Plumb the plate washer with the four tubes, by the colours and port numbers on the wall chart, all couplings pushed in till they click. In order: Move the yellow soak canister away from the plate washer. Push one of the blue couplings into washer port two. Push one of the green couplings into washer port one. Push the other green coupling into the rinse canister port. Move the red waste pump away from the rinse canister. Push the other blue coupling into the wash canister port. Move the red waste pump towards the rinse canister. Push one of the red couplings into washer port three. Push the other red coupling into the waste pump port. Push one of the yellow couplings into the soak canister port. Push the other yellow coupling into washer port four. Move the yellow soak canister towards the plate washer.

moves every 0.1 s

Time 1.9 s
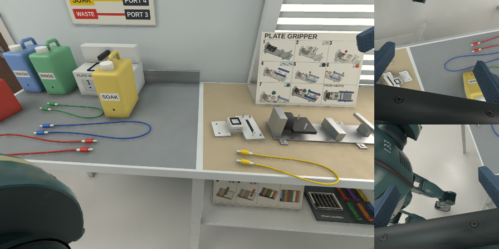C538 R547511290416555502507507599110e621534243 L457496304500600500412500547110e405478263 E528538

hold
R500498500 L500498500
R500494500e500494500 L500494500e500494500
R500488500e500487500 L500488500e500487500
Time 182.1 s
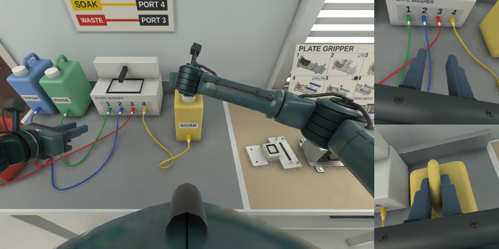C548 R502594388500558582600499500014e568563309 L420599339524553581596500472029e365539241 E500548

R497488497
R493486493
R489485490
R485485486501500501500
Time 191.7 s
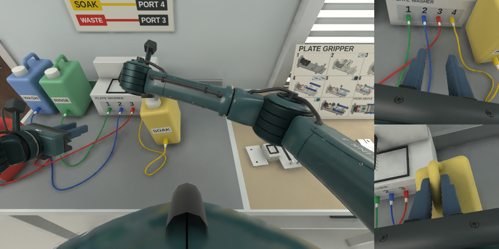C549 R473589379500562579600499500014e543561309 L420599339523553581596500472029e365539241 E500548

R492494496
R496497497
R498498497
R499500497
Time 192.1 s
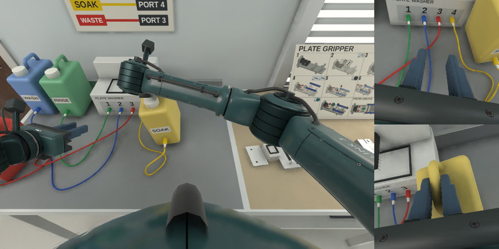C548 R471590379500562578600500500014e541560309 L420599339523553581596500472029e365539241 E500548

R498502496
R498504496
R498506496501501500500
R499508496
hold
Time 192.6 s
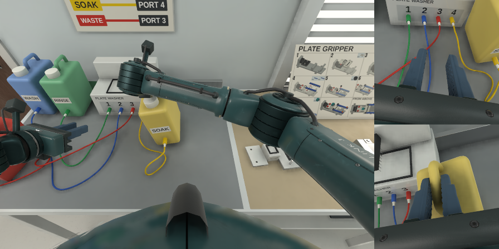C548 R471590380500561579600500500014e541561309 L420599339523553581596500472029e364539241 E500548

hold
hold
R500505494
R500501493
R500497493
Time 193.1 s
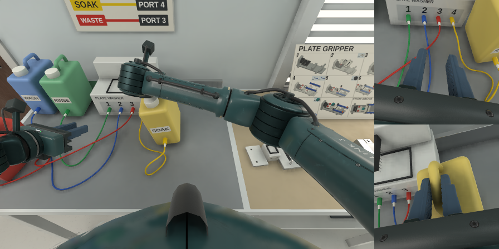C548 R471589380500560580600500500014e542561309 L420599339524553581596500472029e365539241 E500548

R500493493
R500492494
R499491495
R499489496
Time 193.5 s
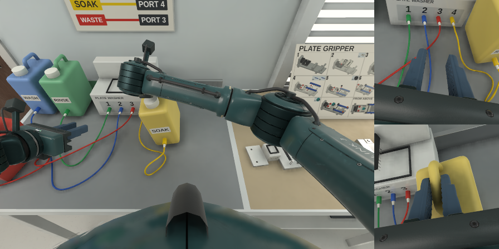C549 R472589379500561579600500500014e542560309 L420599339524553581596500472029e365539241 E500548

R499486497
R498489498
R500486497502500500500
hold
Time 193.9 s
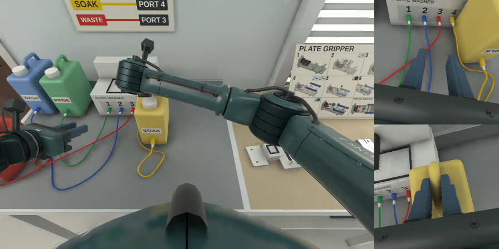C549 R472588378501562579600499500014e542560309 L420599339524553581596500472029e365539240 E500548

R501487498
hold
hold
R500491497
